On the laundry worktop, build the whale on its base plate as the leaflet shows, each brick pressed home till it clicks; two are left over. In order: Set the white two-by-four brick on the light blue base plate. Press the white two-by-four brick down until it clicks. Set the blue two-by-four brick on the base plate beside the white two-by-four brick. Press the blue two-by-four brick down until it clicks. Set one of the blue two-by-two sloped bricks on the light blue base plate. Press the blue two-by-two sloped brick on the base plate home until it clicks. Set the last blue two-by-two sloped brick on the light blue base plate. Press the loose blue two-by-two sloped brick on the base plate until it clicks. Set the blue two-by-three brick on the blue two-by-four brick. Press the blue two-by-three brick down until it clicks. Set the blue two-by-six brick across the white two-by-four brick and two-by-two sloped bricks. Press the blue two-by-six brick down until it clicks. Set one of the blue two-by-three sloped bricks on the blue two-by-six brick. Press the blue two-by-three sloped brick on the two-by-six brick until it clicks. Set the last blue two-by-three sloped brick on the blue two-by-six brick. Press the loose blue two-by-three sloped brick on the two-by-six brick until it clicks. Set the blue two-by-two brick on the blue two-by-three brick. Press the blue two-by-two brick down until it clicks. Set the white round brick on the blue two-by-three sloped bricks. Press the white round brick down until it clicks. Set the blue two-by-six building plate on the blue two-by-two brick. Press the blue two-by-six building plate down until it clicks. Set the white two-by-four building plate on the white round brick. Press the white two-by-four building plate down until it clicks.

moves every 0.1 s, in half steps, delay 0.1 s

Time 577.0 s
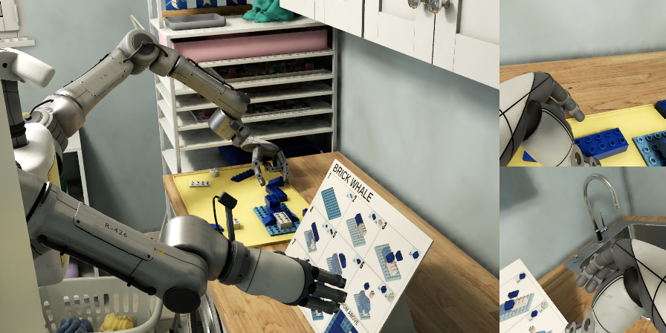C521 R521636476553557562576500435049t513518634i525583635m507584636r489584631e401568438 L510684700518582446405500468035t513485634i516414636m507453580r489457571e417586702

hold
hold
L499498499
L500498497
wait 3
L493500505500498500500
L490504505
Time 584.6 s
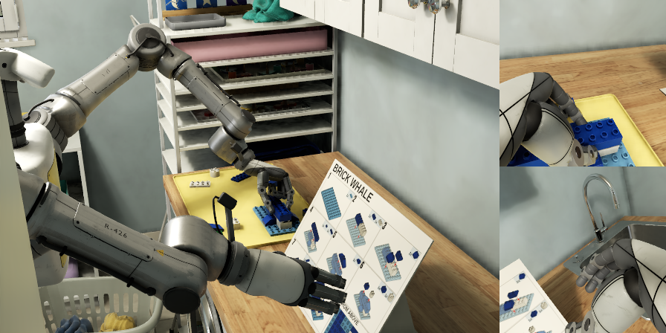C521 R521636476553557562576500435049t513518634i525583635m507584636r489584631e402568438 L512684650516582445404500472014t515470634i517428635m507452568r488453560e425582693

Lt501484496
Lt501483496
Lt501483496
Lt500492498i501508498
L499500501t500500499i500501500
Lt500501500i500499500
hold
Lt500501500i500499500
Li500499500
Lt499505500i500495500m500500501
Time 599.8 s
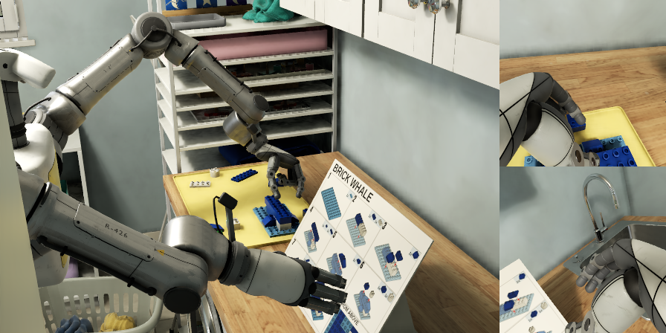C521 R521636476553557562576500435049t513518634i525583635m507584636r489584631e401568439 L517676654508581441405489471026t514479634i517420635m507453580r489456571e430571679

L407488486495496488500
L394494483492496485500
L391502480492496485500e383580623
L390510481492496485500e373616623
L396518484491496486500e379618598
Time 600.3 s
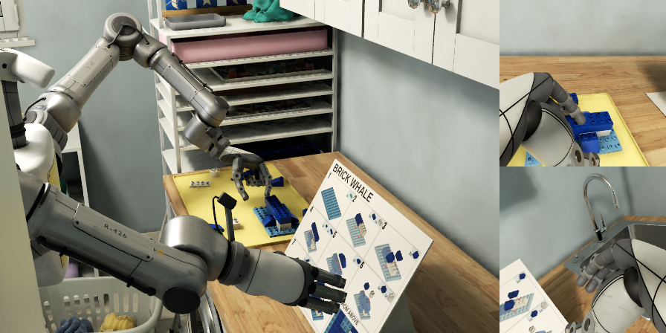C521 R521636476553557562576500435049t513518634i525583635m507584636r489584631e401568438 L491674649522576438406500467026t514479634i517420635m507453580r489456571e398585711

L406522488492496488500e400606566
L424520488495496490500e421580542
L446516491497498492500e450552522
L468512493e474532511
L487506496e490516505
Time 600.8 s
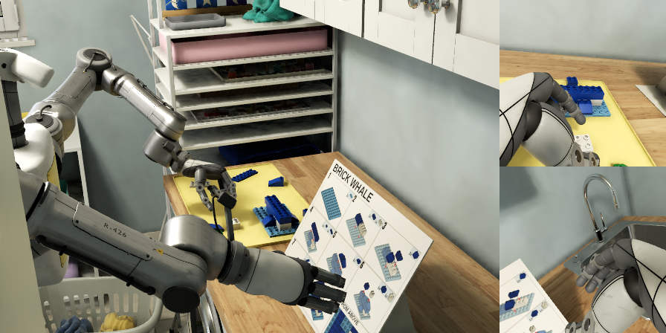C521 R521636476553557562576500435049t513518634i525583635m507584636r489584631e402568438 L472678646531571437407508463026t514479634i517420635m507453580r489456571e379603722

hold
hold
hold
L497498500
L497500497
L495516488
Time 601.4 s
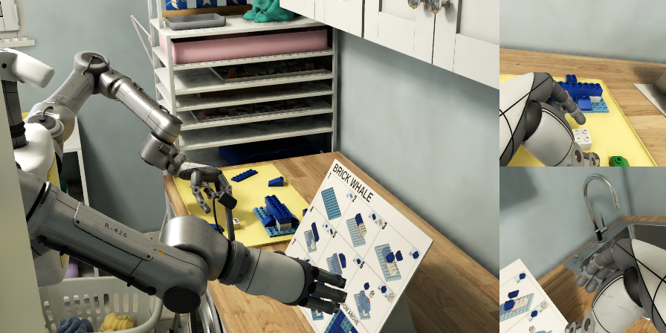C521 R521636476553557562576500435049t513518634i525583635m507584636r489584631e402568439 L471679646531571436407507464026t514479634i517420635m507453580r489456571e379604722

L490530478e517540505
L493530483499498501500e514544505
L495526493e506534505
L497518500e503524503
L496510502e497518503
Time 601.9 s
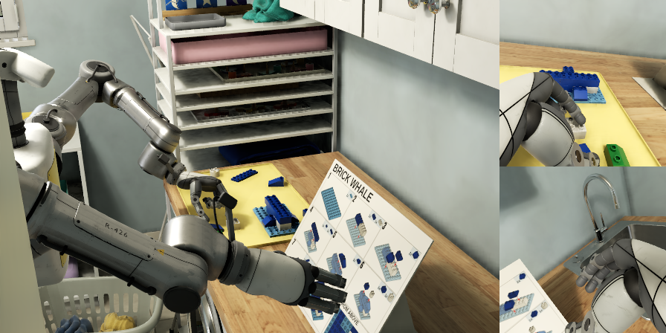C521 R521636476553557562576500435049t513518634i525583635m507584636r489584631e402568439 L470686642530571436407506463026t514479634i517420635m507453580r489456571e381612723

L495502509e490510502
L495500514e483504504
L495500520
L494498519
L495494512
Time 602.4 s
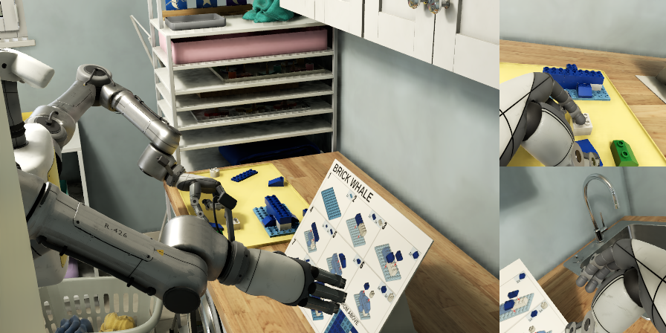C521 R521636476553557562576500435049t513518634i525583635m507584636r489584631e402568439 L469687645530571436407506463026t514478634i517420635m507453580r489456571e378613724

L497486503e492500500
L500472500e489496501
L497464500
L497474500
L499490499
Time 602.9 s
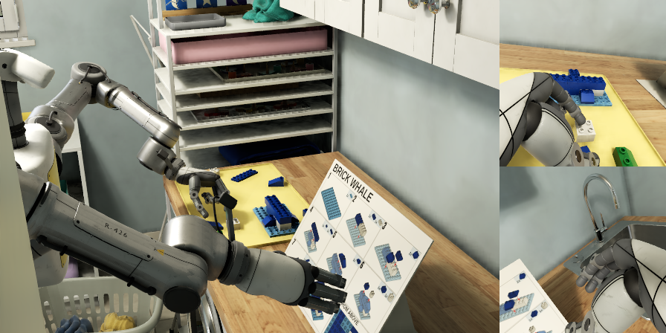C521 R521636476553557562576500435049t513518634i525583635m507584636r489584631e402568439 L469682647530571436407506463026t514478634i517420635m507453580r489456571e374611724

hold
hold
hold
hold
L507496507500494500500t500504500i500497500
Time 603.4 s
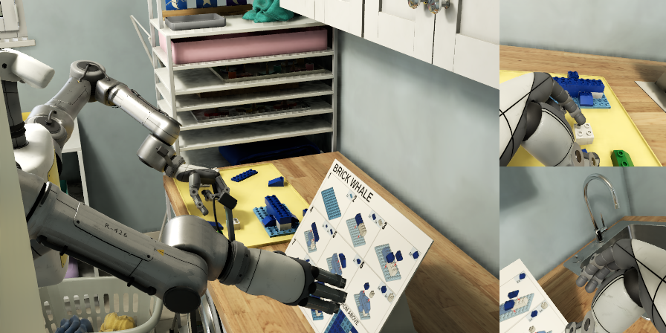C521 R521636476553557562576500435049t513518634i525583635m507584636r489584631e402568439 L469681647530571436407506463026t514478634i517420635m507453580r489456571e374610724

L519494515500486500500t499507500i500494500
L531494520501476501500
L536494519501470501500
L539494516501466501500
L540494512501464501500
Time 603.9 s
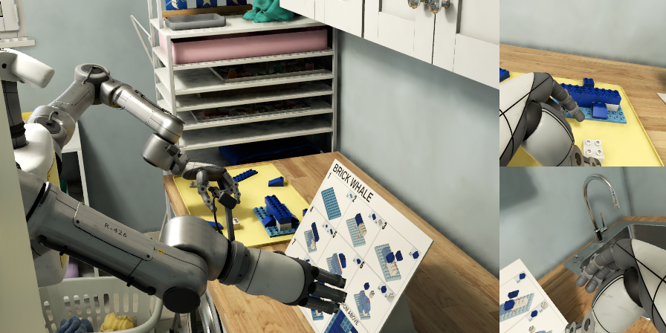C521 R521636476553557562576500435049t513518634i525583635m507584636r489584631e402568439 L477680651541571443416506447035t513485634i517414635m507453580r489456571e378613724

L537494504501462501500
L534494495501462501500
L526496486501462501500
L520500481500462503500
L513502474500462503500e595534467
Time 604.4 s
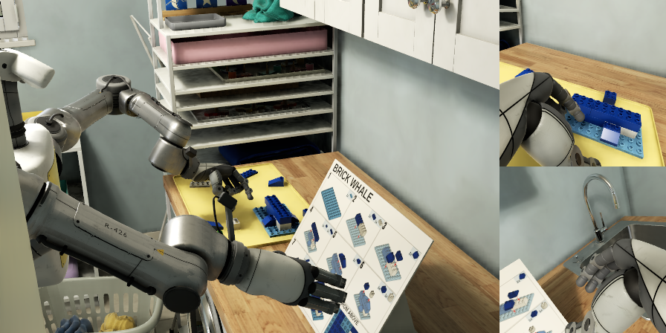C521 R521636476554557562576500435049t513518634i525583635m507584636r489584631e402568439 L487679651556572460438504422036t513485634i517414635m507453580r489456571e394621721

L507504468500462503500
L500504465501462501500
L492506464500462503500
L486506465500462503500e593526436
L477506469500462503500e589506435
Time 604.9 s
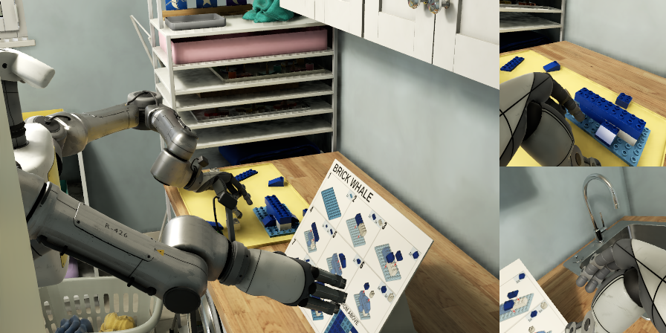C521 R521636476554557562576500435049t513518634i525583635m507584636r489584631e402568439 L487680643565574482471502404036t513485634i517414635m507453580r489456571e422631707

L469506472500462503500e584488431
Re504502498 L463506475500462503500e589428419
L455504484500462503500e586390408
L452502494500462503500e566400415
L443502500499462504500e547430427
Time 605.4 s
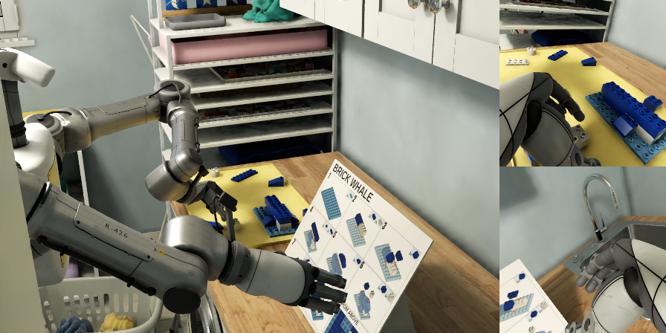C521 R521636476554557562576500435049t513518634i525583635m507584636r489584631e401568439 L479682639567574502501502400036t513485634i517414635m507453580r489456571e440619690

L441504506499462504500e535454437
L440504510499464504500e524470452
L441506511499468504500e517486467
L448506510499474504500e513486474
L459504509499480501500e509484478
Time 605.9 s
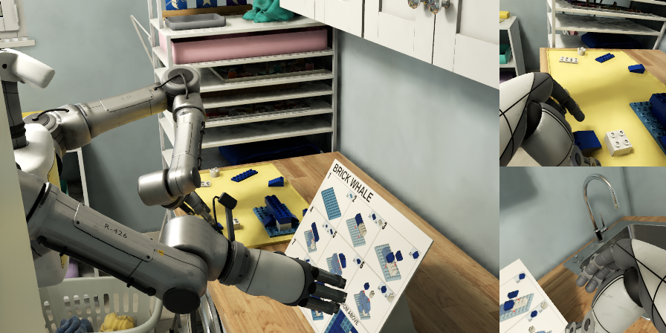C521 R521636476553557562576500435049t513518634i525583635m507584636r489584631e401568439 L464684641562576521532500405036t513485634i517414635m507453580r489456571e449608676

L476502505e505488488
L490500502500496503500
hold
L497500503
hold
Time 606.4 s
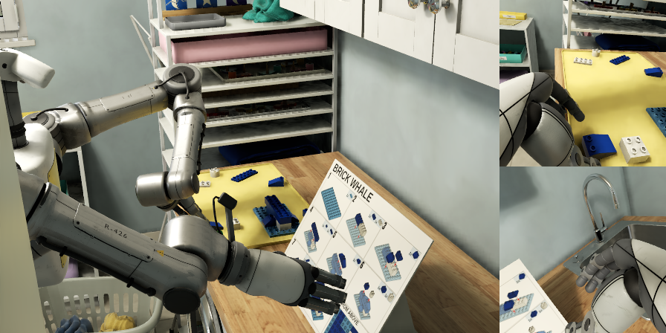C521 R521636476553557562576500435049t513518634i525583635m507584636r489584631e401568439 L460684642559577525538501408036t513485634i517414635m507453580r489456571e450605673

hold
hold
L499500501
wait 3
L512508505499498499500t501494500i500503500e501490493
L523520510499496499500t502491500i500507500e503480484
L523526510499496499500t502488500i500510500e506480478
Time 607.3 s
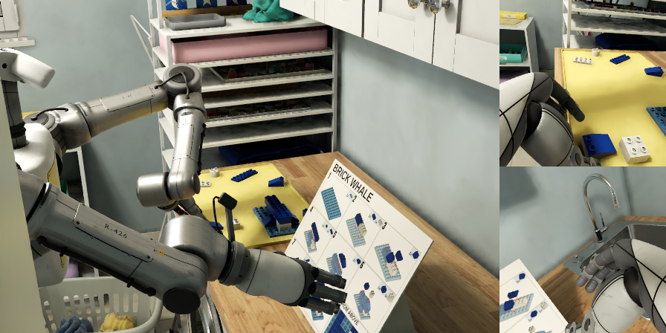C521 R521636476553557562576500435049t513518634i525583635m507584636r489584631e401568439 L461685642559577525539500408035t513484634i517414635m507453580r489456571e450605673

L517528508t502489500i500511500e509484475
L509520505t502491500i500511500e507488480
L500512503t500500499i500502500e506492484
Lt500495498i501507498m500500499r500500499e502496491
Lt501488496i502513496m500500496r500500497
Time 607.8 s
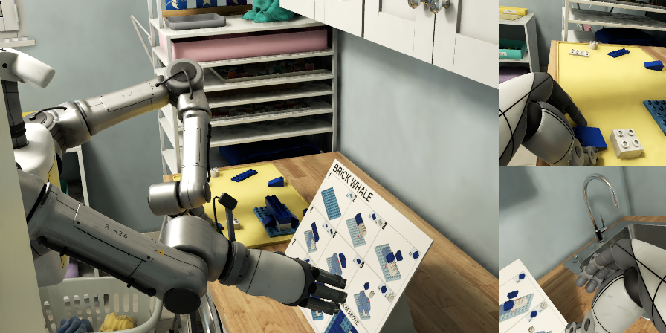C521 R521636476553557562576500435049t513518634i525583635m507584636r489584631e401568439 L466691644559576526540500408016t515472634i516426636m507453580r489456571e452601668

Lt501484496i502515496
Lt501484496m500500497r500500497
Lt501484496i501514496m500500497r500500497
L499498501t501485496m500500497r500500497
L499486501t501485496m500500497r500500497e498476490
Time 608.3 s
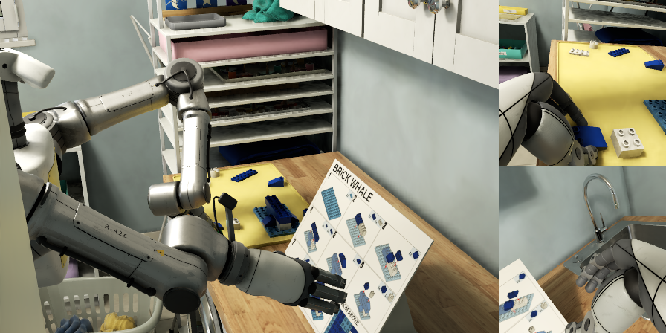C521 R521636476553557562576500435049t513518634i525583635m507584636r489584631e401568439 L466691644559576526540500408014t515470633i517428635m507453575r489456566e452601667

L499474501500502500500t501485496i502515496m500500497r500499497e496450478
L506464500500512500500t501485496m500500497r500499497e489434479
L516460501500522500500t501485496m500500497r500499497e481438491
L526458502500528500500t501485496m500500497
L533462503500532500500t501485496m500499498r500499498
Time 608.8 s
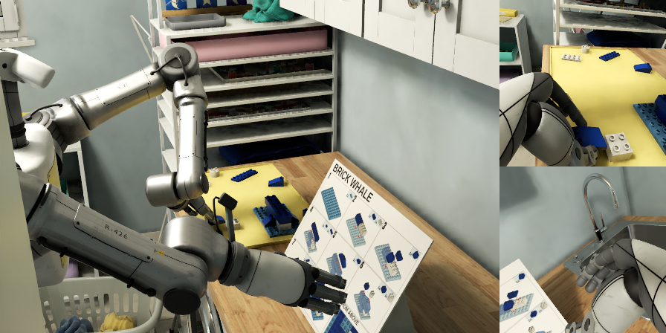C521 R521636475553557562576500435049t513518634i525583635m507584636r489584631e401568439 L469684643562576519530500405014t515470634i516428635m507453570r489455562e448586665

L538468502500536500500t501485496m500499498
L540472504500538500500t501485496r500498499e465472539
L541476505499538499500t501485496e463478544
L541482508499536499500t501485496e462480542
L540486509500536500500t500485496
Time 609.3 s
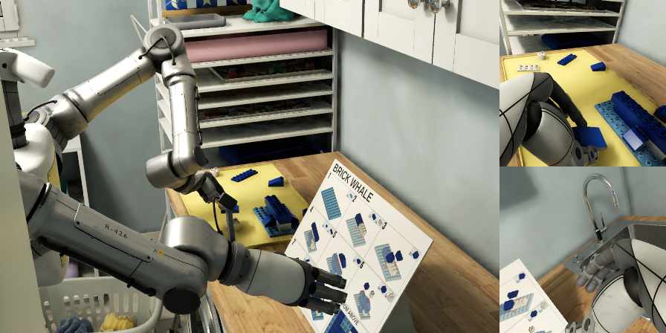C521 R521636476553557562576500435049t513518634i525583635m507584636r489584631e401568439 L480676643564577497497499400015t515470634i516428635m507452568r489453560e438577674

L539488508500536500500t500485496
L537492509500538497500t500485496
L534494510500538497500t500485496
L533496511499536499500t500485496
L533496511499536499500t500485496e464494534
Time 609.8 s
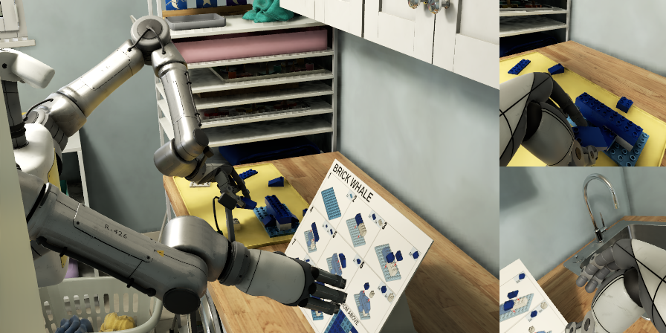C521 R521636476553557562576500435049t513518634i525583635m507584636r489584631e401568438 L490675644560577478466500406015t515470634i516428635m507452568r489453560e430575683

L532498510500536500500t500485496e466498534
L529498507500538500500t500485496e464510543
L527498509499538499500t500485496e460522550
L526498510499536499500t500485496e463526547
L525500509500536500500t500485496e468526541
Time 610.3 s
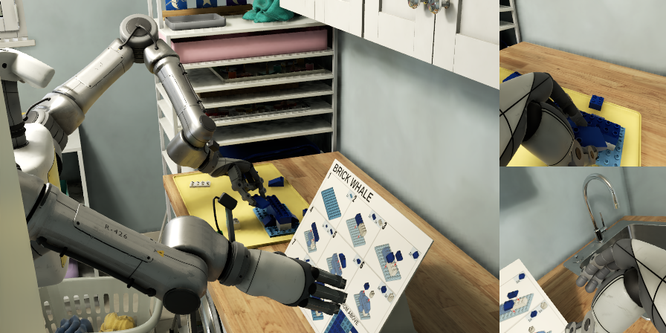C521 R521637476553557562576500435049t513518634i525583635m507584636r489584631e401569438 L499674645548577458434500425015t515470634i516428635m507452568r489453560e418577696

L526498504497536500500t500485496e476524532
L526498502497536500500t500485496e484520523
L524498500499538499500t500485496e495512512
L525500499499538499500t500485496e507506498
L528500499497536500500t500485496e522496482
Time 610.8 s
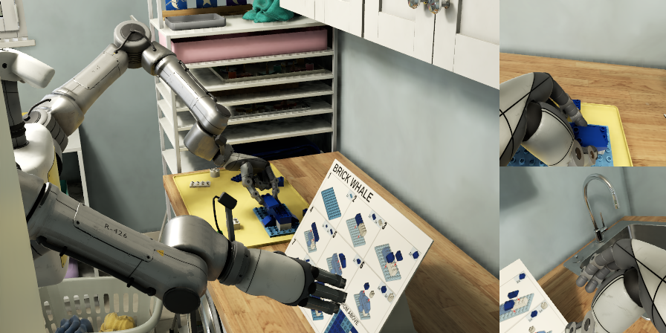C521 R521636476553557562576500435049t513518634i525583635m507584636r489584631e401568438 L505674645533577445414500448015t515470634i516428635m507452568r489453560e415580700

L530500497500532500500t500485496e532484467
L528500496500528500500t500485496
L522508496500520500500t500485496
L514516496t500485496
L506514500499502499500t499485496
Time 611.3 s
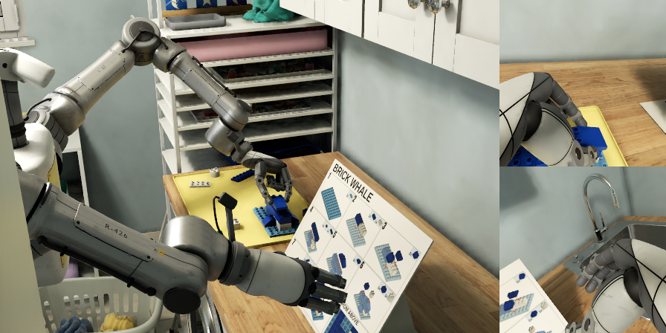C521 R521637476553557562576500435049t513518634i525583635m507584636r489584631e401568438 L512675643516577438404499474015t515470634i516428635m507452568r489453560e422578693

L500508503t499485496
Lt499485496
Lt499485496
Lt499485496
Lt499485496
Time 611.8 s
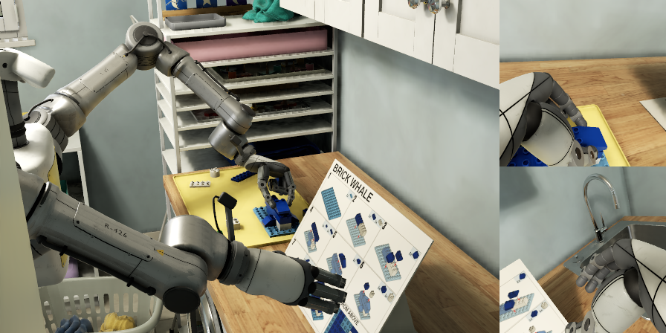C521 R521636476553557562576500435049t513518634i525583635m507584636r489584631e401568438 L513677643516576437403500475015t515471634i516428635m507452568r489453560e423581694

Lt499485496
L497502503t499485496
L499506504t499485496
L500508503t499485496
L500506503t499485496i503515496
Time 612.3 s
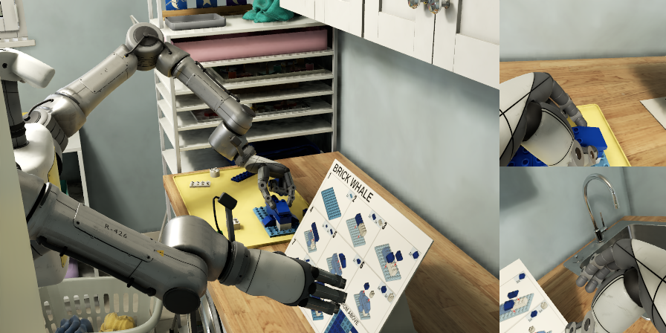C521 R521636476553557562576500435049t513518634i525583635m507584636r489584631e401568438 L513679643516576437403499475015t515471634i516428635m507452568r489453560e424582694

L500504503t499485496
L500502503t499485496
Lt499485496
Lt499485496
Lt499485496
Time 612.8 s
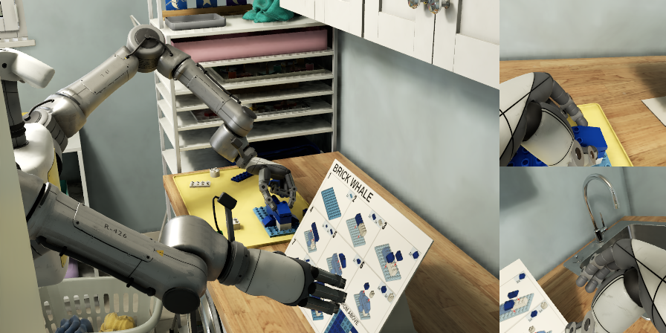C521 R521636476553557562576500435049t513518634i525583635m507584636r489584631e401568438 L514679643516576437403500475015t515471634i518428635m507452568r489453560e424583694

Lt499485496
Lt499485496
L497500503500498500500t499485496
L496500502500496500500t499485496
L496500502500496500500t499485496
Lt499485496
L497500503t499485496
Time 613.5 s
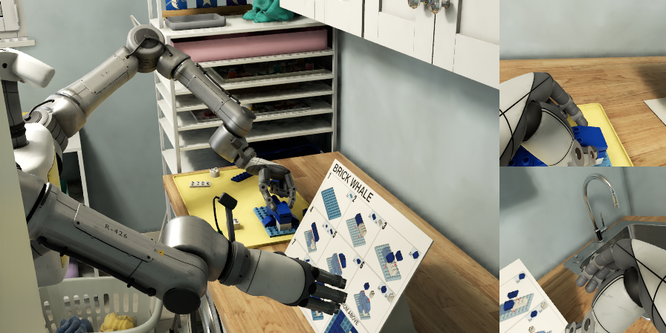C521 R521636476553557562576500435049t513518634i525583635m507584636r489584631e401568438 L514679644517576438404499472015t515471634i518428635m507452568r489453560e424583695

Lt499485496
Lt499485496
Lt499485496
Lt500489497i501511497
Lt500496499i500504499
Lt500501500i500499500
hold
Lt500501500i500499500
L497498500i500499500
Lt499503500i500497500
Lt499506500i500495500m500501504r500501503
Li499495500m500501506r500503506
Lm499500507r500503507
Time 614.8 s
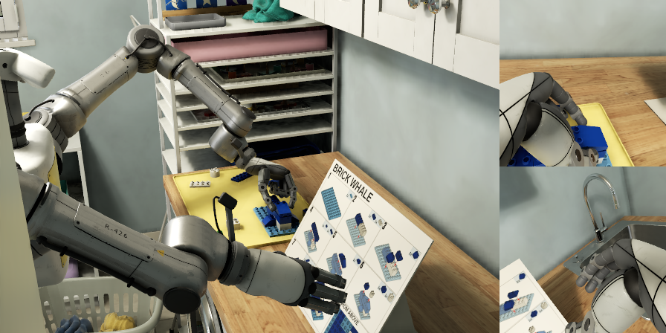C521 R521636476553557562576500435049t513518634i525583635m507584636r489584631e401568438 L513680644517576438404499472023t514476634i517423635m507452570r489454562e424583695

Lm499500507r500502507
Lm500500506r500501505
L499494501m500501505
L499478501m500500502r500500502
L503466500499500501500m500500501
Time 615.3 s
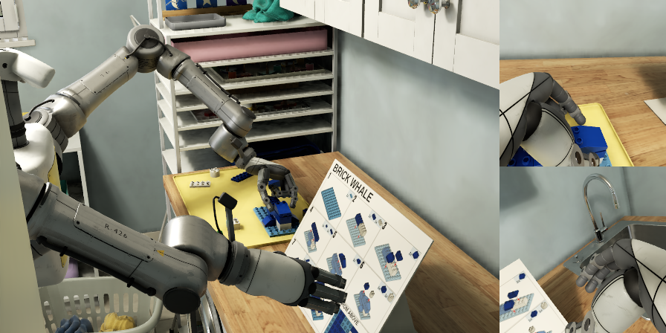C521 R521636476553557562576500435049t513518634i525583635m507584636r489584631e401568438 L514679644517576438404499472026t514479634i517420635m507453579r489457570e424582695

L521472500498500509500
L538486499497500516500m500500501
L535504500497500516500
L518520500498500511500
L504524504
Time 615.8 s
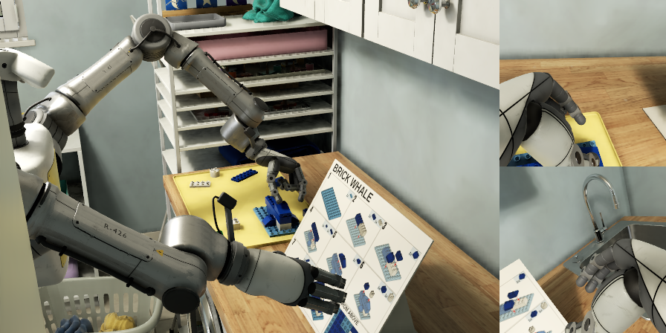C521 R521637475554557562576500435049t513518634i525583635m507584636r489584631e401568439 L520675643510576436404490473026t514479634i517420635m507453580r489457571e432573679

L497520506
L494516503
L496522502
L499528501t500500501
L499532504
